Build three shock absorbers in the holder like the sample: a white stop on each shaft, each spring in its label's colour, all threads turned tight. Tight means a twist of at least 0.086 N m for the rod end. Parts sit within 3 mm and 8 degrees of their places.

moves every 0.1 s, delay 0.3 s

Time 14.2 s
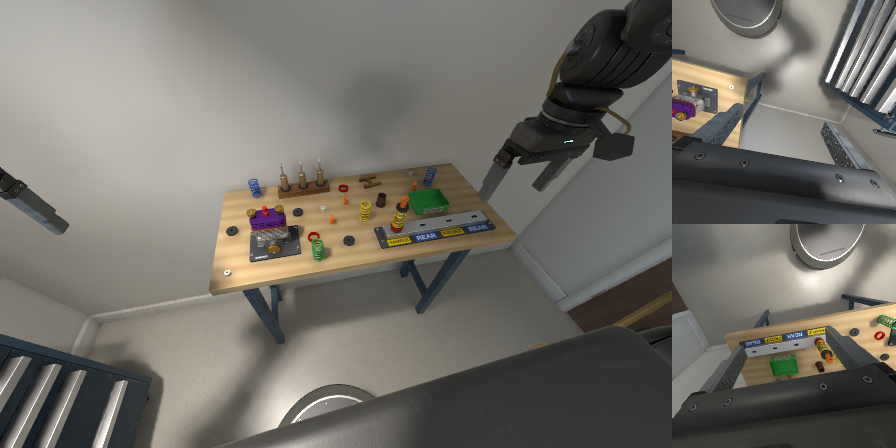C549 R585573334500600500403500477110e623485285 L386568303500600500403500477110e369493243

hold
B500500498
B500500493
B500500485
B500500476
B500500469
R502500500 B500500462
L501500501 B500500456
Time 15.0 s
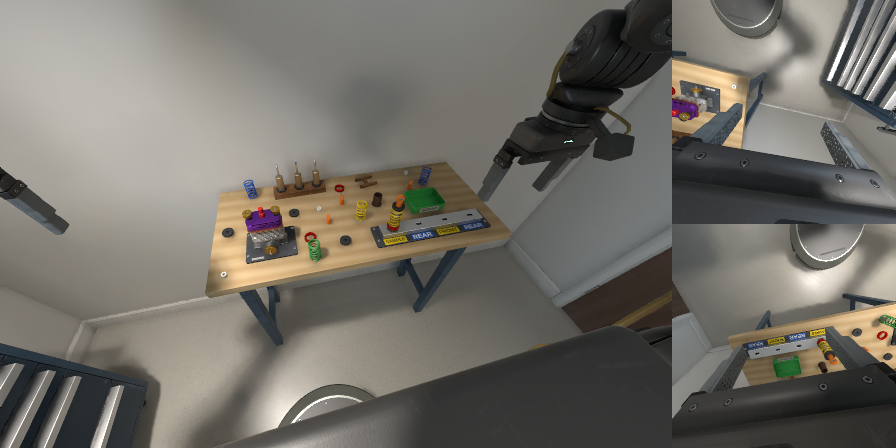C549 R586573334500600500403500477110e622485286 L386568303500600500403500477110e370493242

R501500499 L501500501 B500500449
B500500443
B500500438
L501499500 B500500433
B500500427
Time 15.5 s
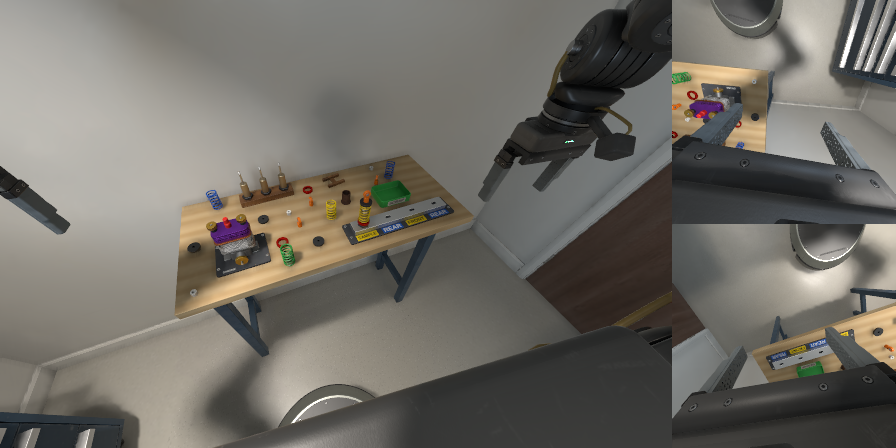C549 R586573334500600500403500477110e621485287 L386568303500600500403500477110e369493241

R501500499 B500500424
L501500500 B500500421
B500500417
B500500416
B500500415
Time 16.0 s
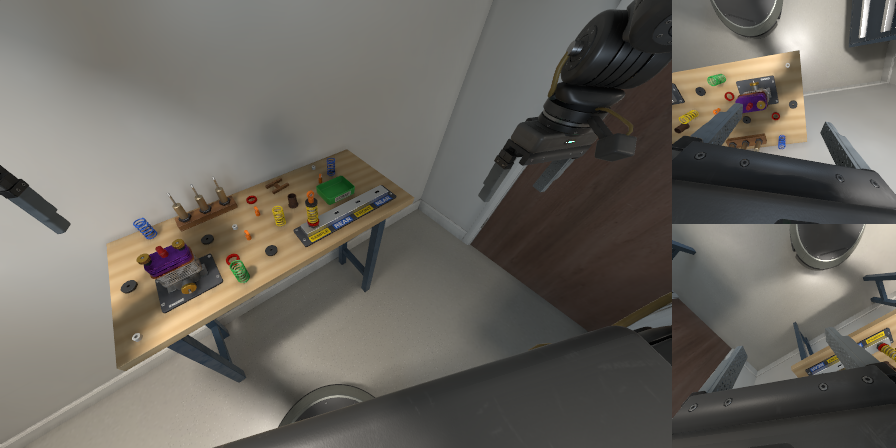C549 R586573334500600500403500477110e621485288 L386568304500600500403500477110e369493239

B500500413
B500500413
B500500413
B500500415
B500500417
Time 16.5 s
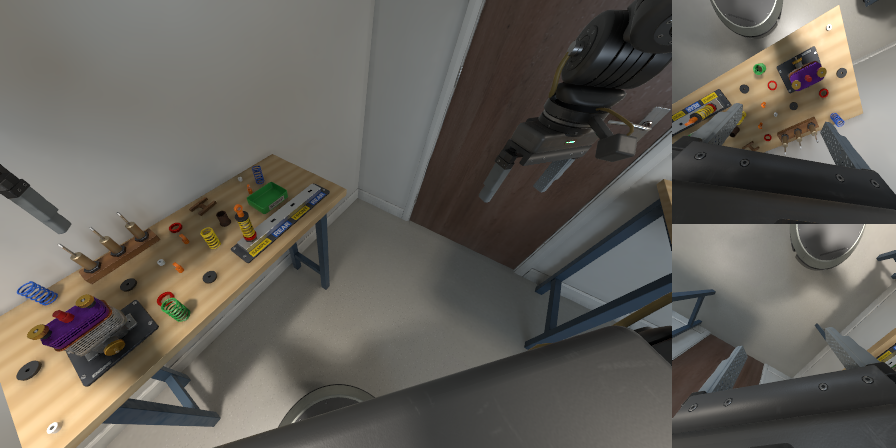C549 R586573333500600500403500477110e621485288 L386568304500600500403500477110e369493239

B500500421
B500500425
B500500428
B500500433
B500500438
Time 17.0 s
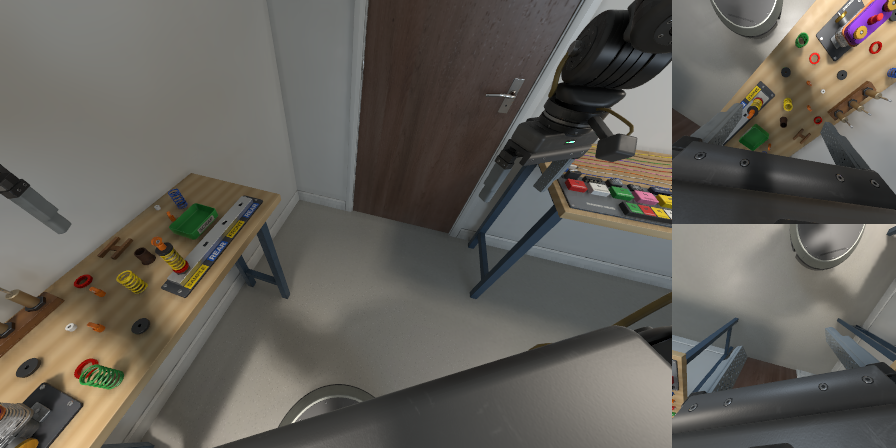C549 R586573333500600500403500477110e621485288 L386568304500600500403500477110e369493240

B500500444
L499500499 B500500451
R499499500 B500500456
B500500463
B500500471
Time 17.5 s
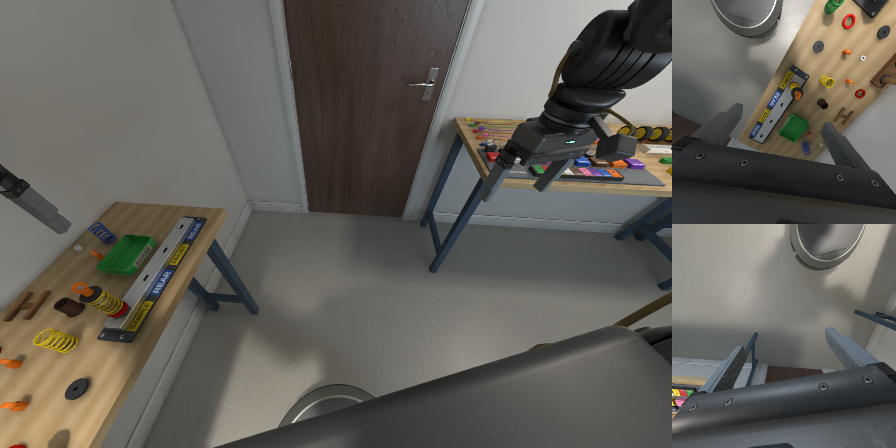C549 R586573333500600500403500477110e622485286 L386568304500600500403500477110e369493241

R499500500 L499500499 B500500478
B500500486
R498500501 B500500493
L499500499 B504500499
B514500500
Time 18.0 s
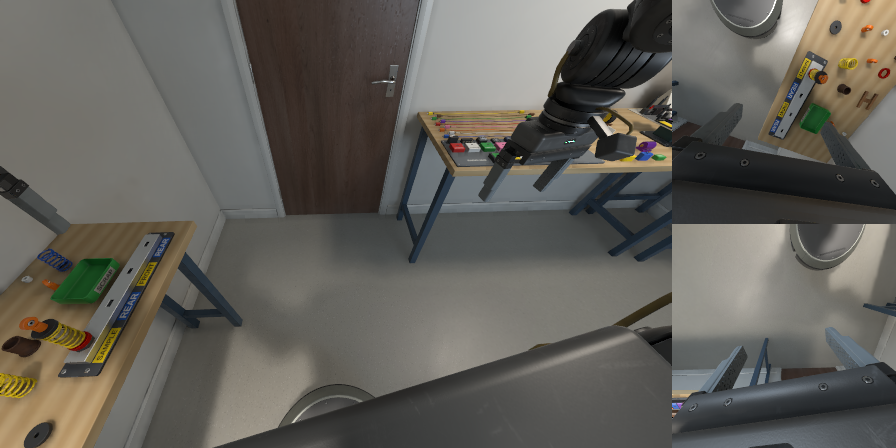C549 R586573334500600500403500477110e622485285 L386568303500600500403500477110e369493243

B526500500
B537500500
B547500500
B555500500
B561500500
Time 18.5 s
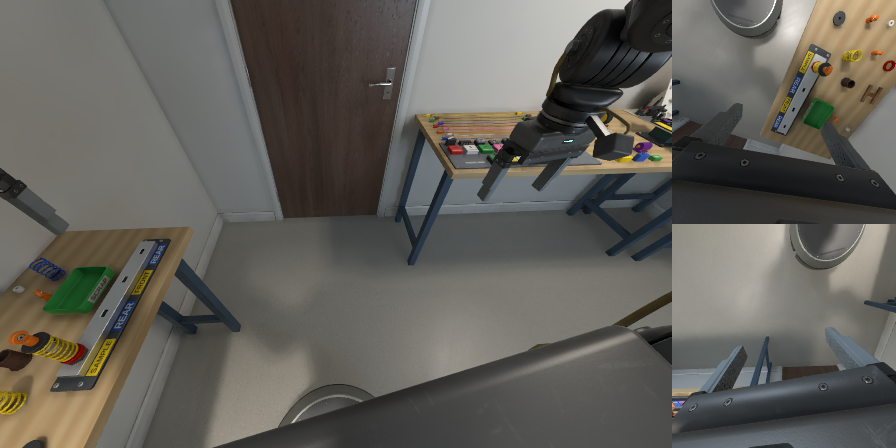C548 R585573334500600501403500477110e623485285 L386568303500600501403500477110e370493243

B565500500
B568500500
B568500500
B565500499
B562500499
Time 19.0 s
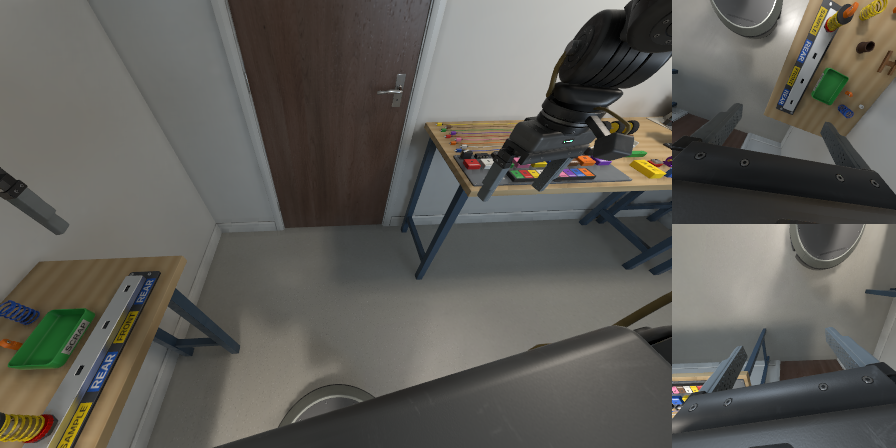C549 R585573334500600500403500477110e622485286 L386568303500600500403500477110e369493244

B556500500
B547500500
B538500500
B527500500
B515500500
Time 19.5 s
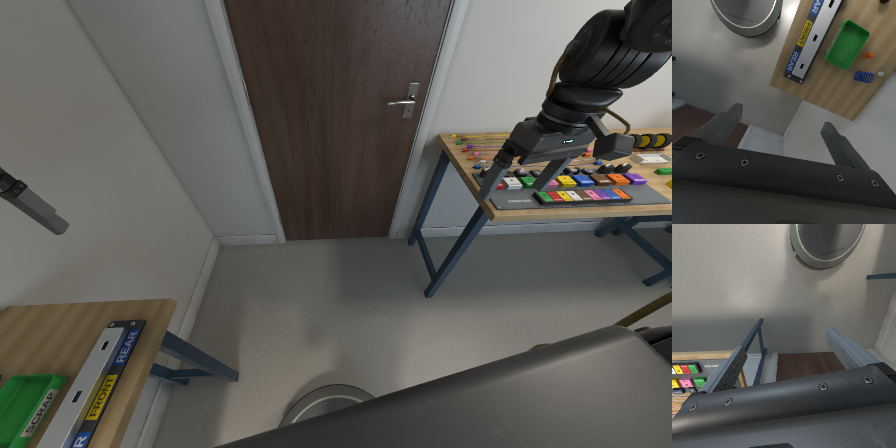C549 R585573334500600500403500477110e623484282 L386568303500600500403500477110e370493240

B505500501
B500500508
B499500518
B499500529
L498501501 B500500538
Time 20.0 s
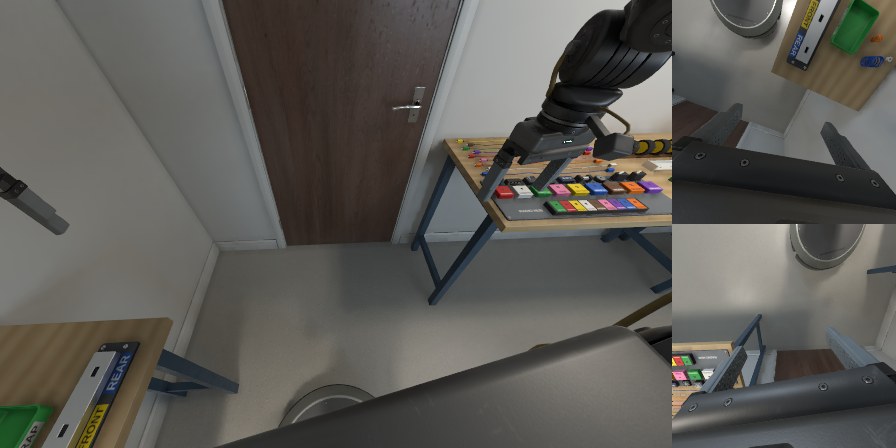C549 R585573334500600500403500477110e623484284 L386568303500600500403500477110e370493243

B500500546
R498499500 B500500554
R499499499 L499500498 B500500562
B500500569
R499500500 L499500499 B500500573
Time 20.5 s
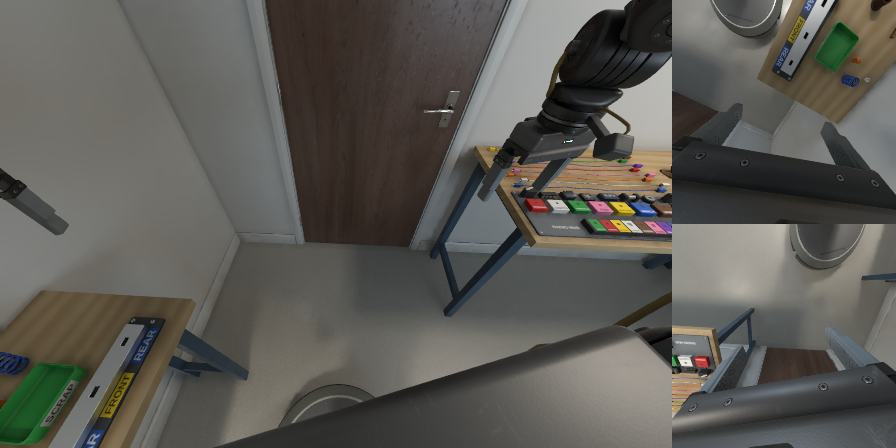C549 R585573334500600500403500477110e624485282 L386568303500600500403500477110e370493245

B500500579
B500500582
L499500499 B500500582
B500500583
B500500583
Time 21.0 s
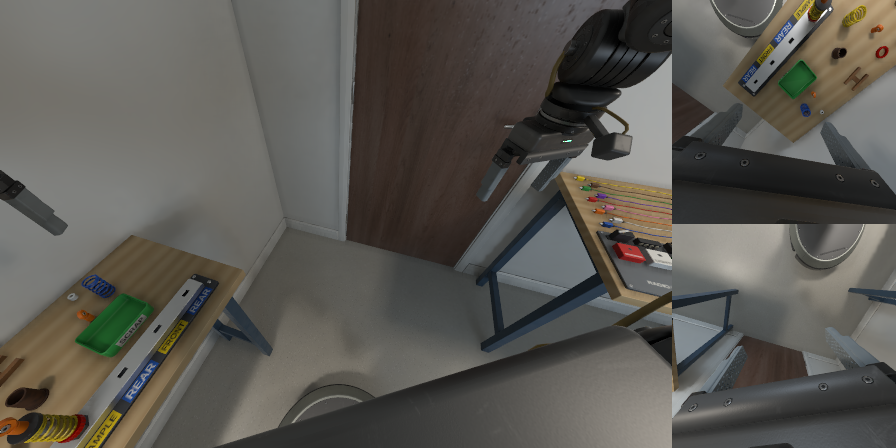C549 R585573334500600500403500477110e624484281 L386568303500600500403500476110e370493247

B500500580
R500500500 B500500577
B500500574
B500500568
B500500561
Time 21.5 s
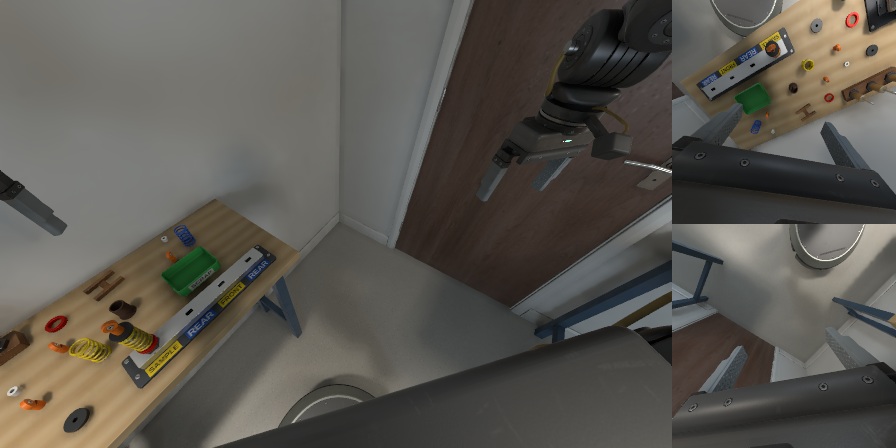C549 R585573334500600500403500477110e624484282 L386568303500600500403500477110e370493247

B500500553
B500500545
L502499501 B500500537
R502500499 B500500528
B500500518
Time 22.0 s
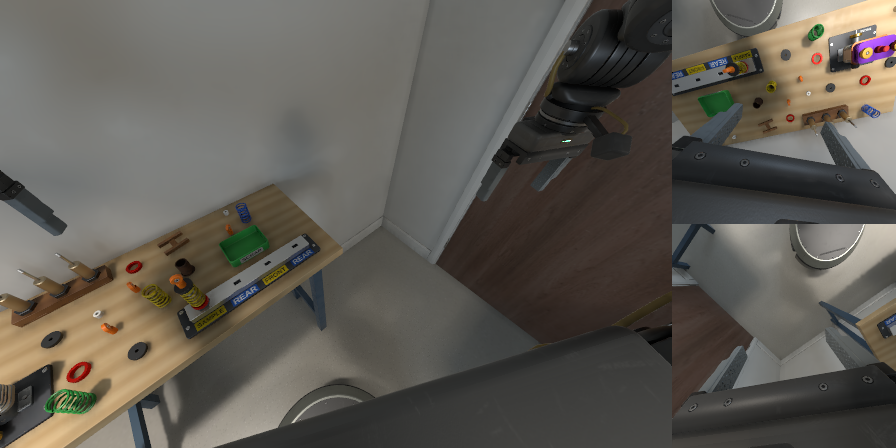C549 R585573334500600500403500477110e623484283 L386568303500600500403500477110e370493245

R502500499 L501500501
hold
hold
hold
hold
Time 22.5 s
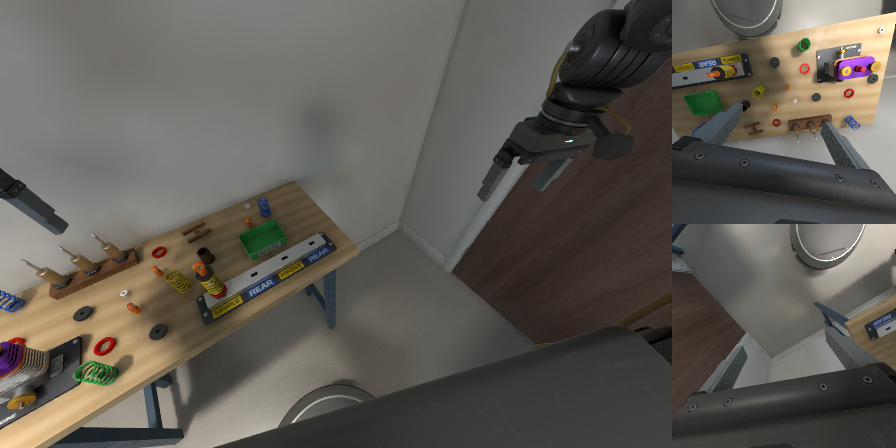C549 R585573334500600500403500477110e623484285 L386568303500600500403500477110e370493243

hold
L488508503500498500500
L475517508500495500460
L460527512500492500460
L450533515500490500460
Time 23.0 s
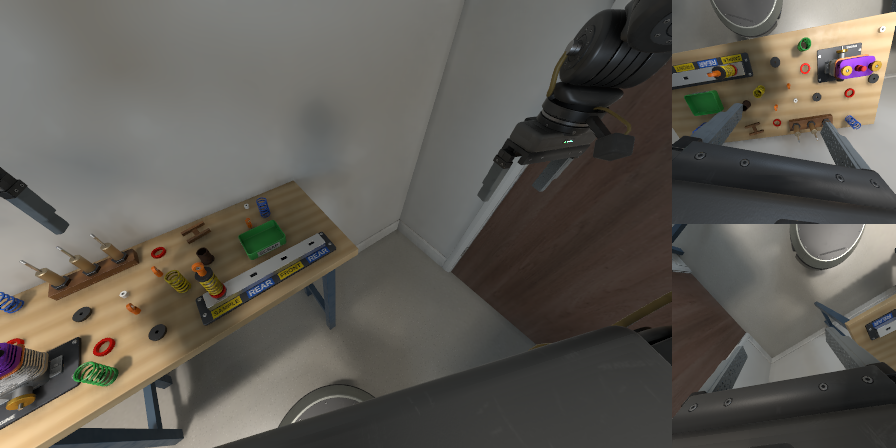C549 R585573334500600500403500477110e623485285 L386568303500600500403500476110e370493243

L444536516500489500460e489523513
L443537516500489500460e491522516
L444537516501488501472e492525520
L445536517501488501500e493528523
L445536517501489501500e495531526
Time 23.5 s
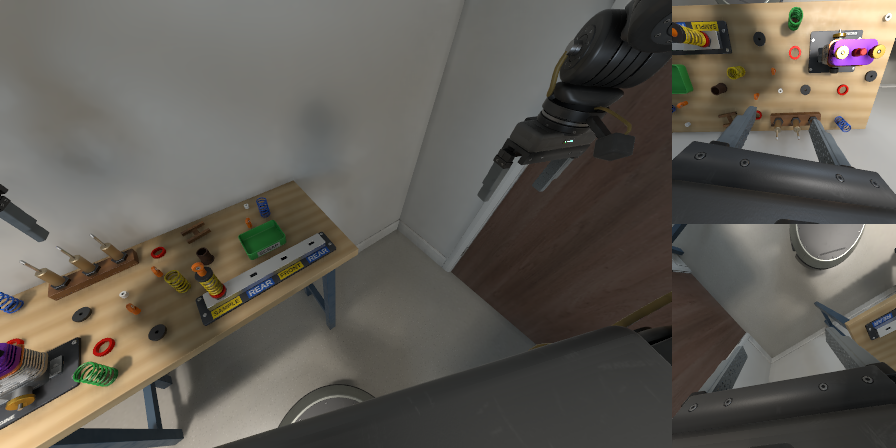C549 R586573334500600500403500477110e623484285 L364582310501600500407500462067e365502248

L445535517500489501500e497537531
L450533515500490501500e499540531
L459530513501492501500e501538530
L472525509501495501500
L482521506501496501500
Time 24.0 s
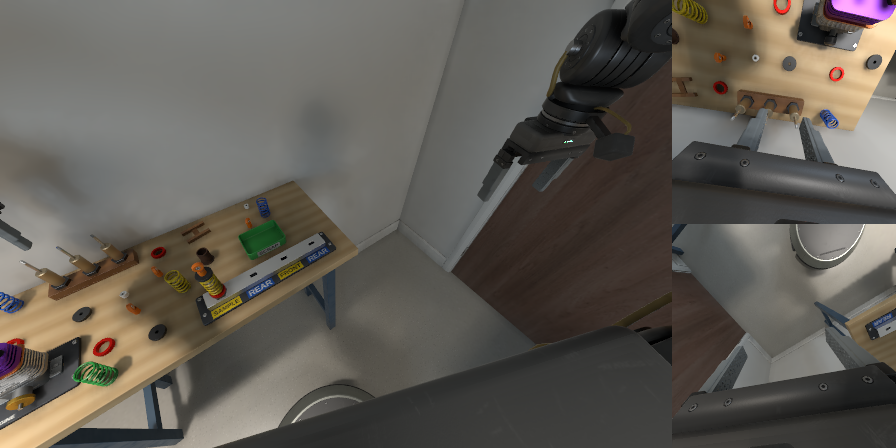C549 R585573334500600500403500477110e623485285 L335602318500600499417500444046e362520264

L492512503
L497505501
hold
hold
hold
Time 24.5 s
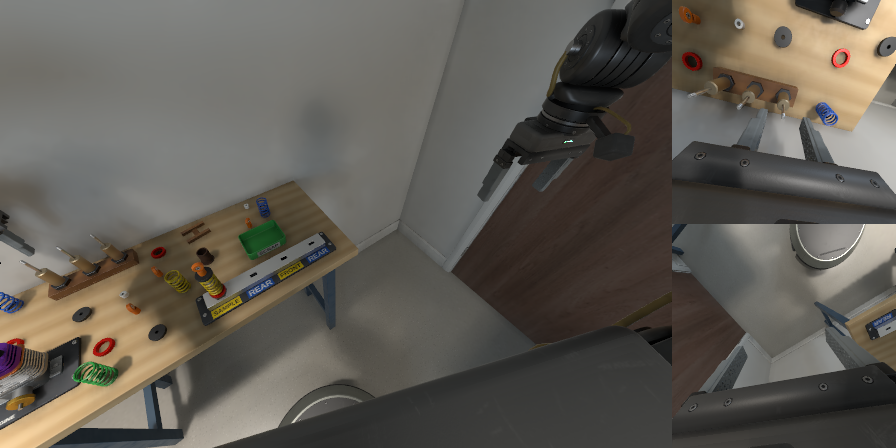C549 R585573334500600500403500477110e623485285 L326610321500600500421500439046e363529270

L499511502
L498524504499500500500
L499535503e499529509
L499537502e497530505
L499533499
L499526499
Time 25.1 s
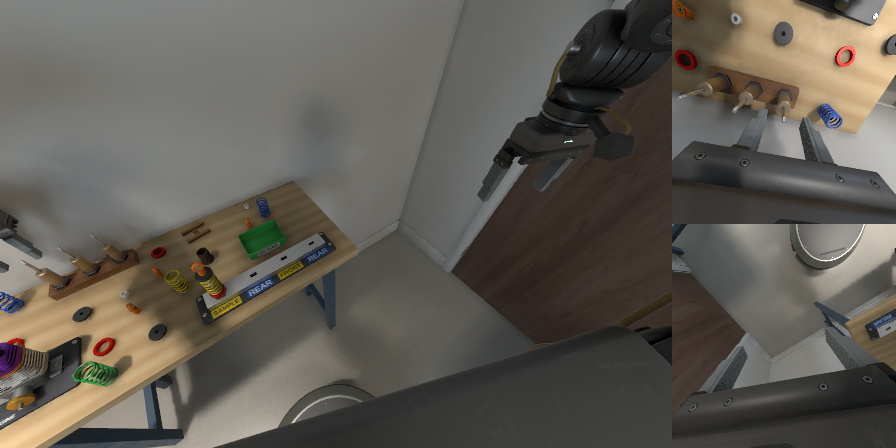C549 R585573334500600500403500477110e622485285 L326616322500600500421500439046e362532272

L501518499
L501514500
L501508501
hold
L500500500
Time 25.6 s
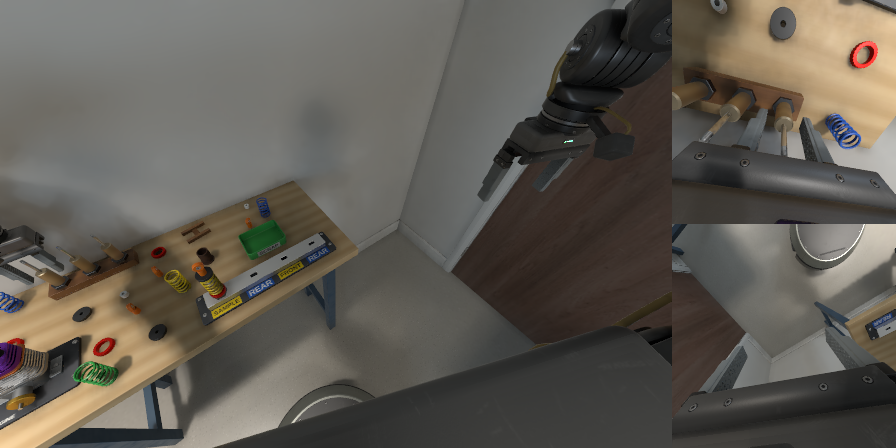C549 R585573334500600500403500477110e623485285 L326630322500600499421500439046e362543274

L500499499500500500460
L500499500500500500460
L500500500500500500460
L500500500500500500469
hold
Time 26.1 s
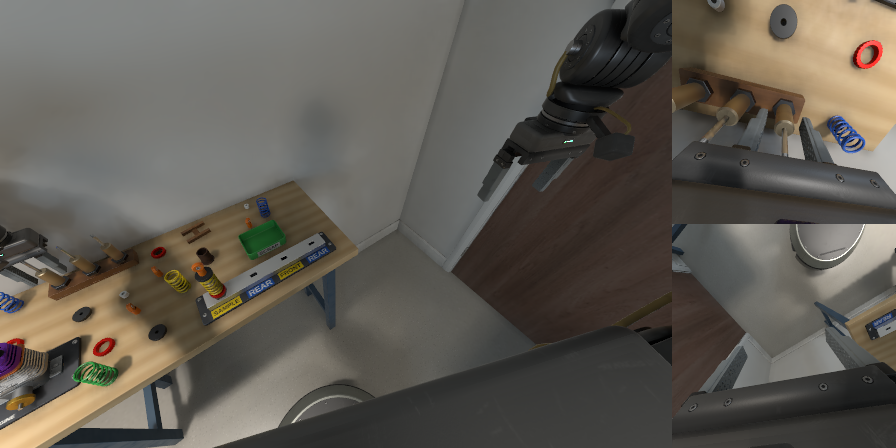C549 R585573334500600500403500477110e623485285 L326631322500600499421500439038e361544274

hold
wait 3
L500485500
L501469500500501499500
L505455501501504499500
L512453500500508500500
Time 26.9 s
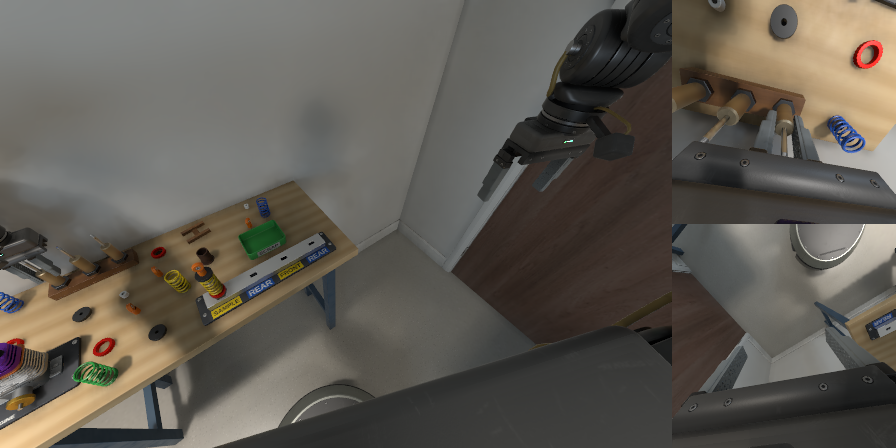C549 R585573334500600500403500477110e623485285 L326631322500600499421500439023e361544273

L527461501500519500500
L543474502500531500500e496470482
L557485502500542499500
L566490503500548499500
L570492503500551499500
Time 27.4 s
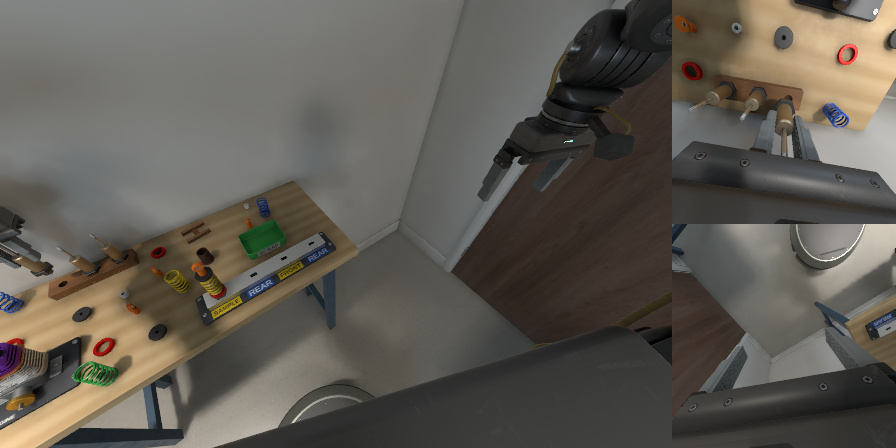C549 R585573334500600500403500477110e623484285 L331613322500600500414500449023e361532270

L571493504500552500500
L571493504500552500500e512483509
L572493504499552499500e516482514
L572493503499552499500e520481518
L572493503500552499500
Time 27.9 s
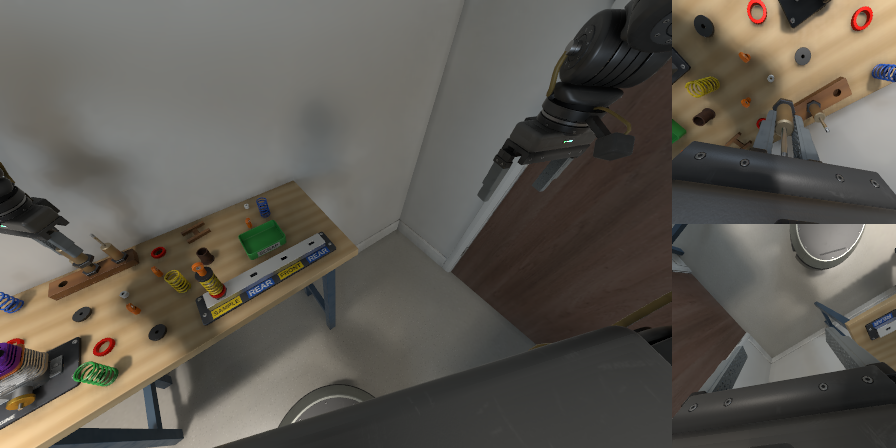C549 R585573334500600500403500477110e623484285 L361607324500600500403500525023e361523264

L571493504500552499500
L572493504500552499500
L572493504500552499500e536484529
L571493504500551500500e540483529
L571493504500552500500e544484529
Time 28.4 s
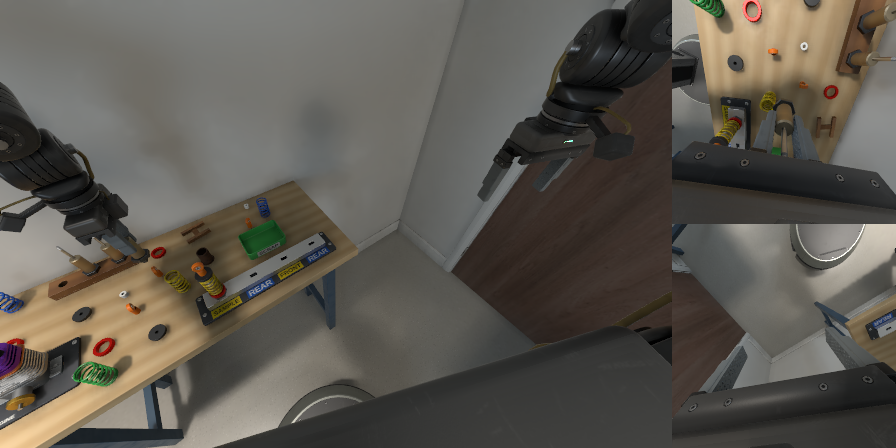C549 R585573334500600500403500477110e623484285 L396604325499600500458500591023e370514273

L569494503500551499500e545487527
L565497503499547499500
L557503503500542499500
L541517502500530499500
L524532501500518500500
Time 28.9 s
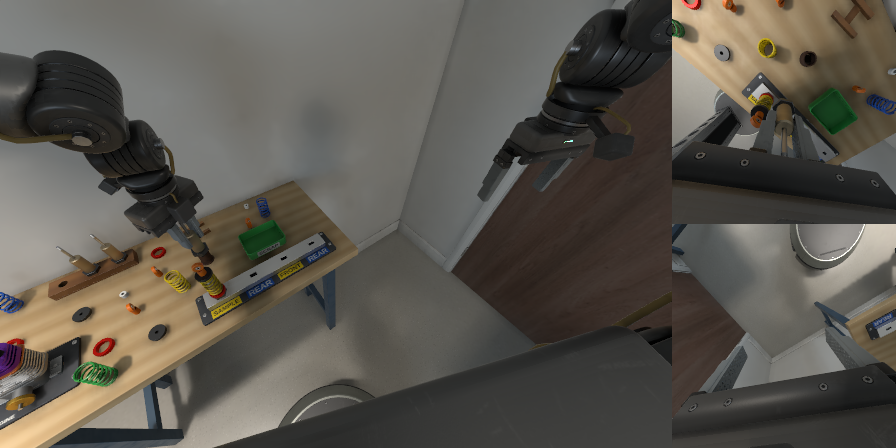C549 R585573334500600500403500477110e622484285 L430601327499600500544501590023e390507287

L510543500500508500500
L502547500e504530517
L499541500e501526513
L500531500e500519509
L500516499
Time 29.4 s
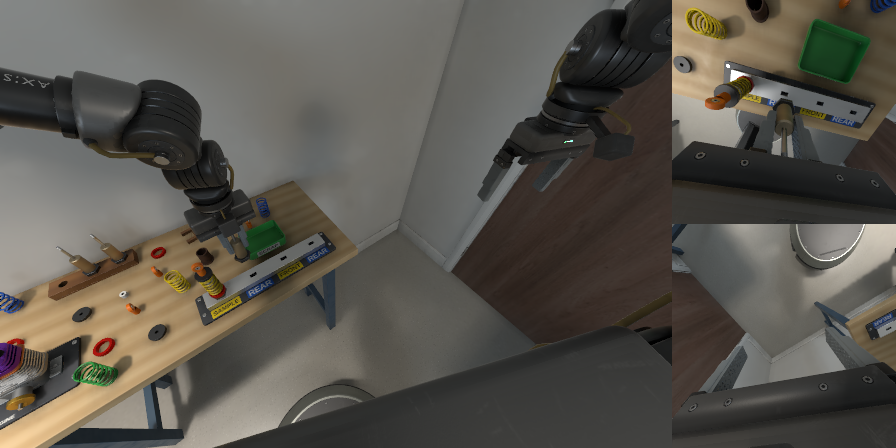C549 R585573334500600500403500477110e622485285 L449614328499600499580501561023e404515299

L500506499
hold
hold
L500499500
hold
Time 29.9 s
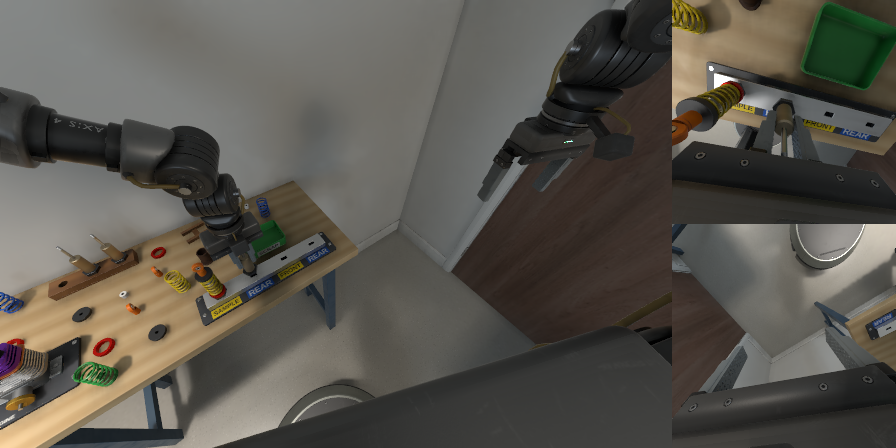C549 R585573334500600500403500477110e622485285 L449625328499600500579501561023e404520302

hold
L500499500
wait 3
L500502499500501499500
L500503499
L500505499
L500505500
L500505500
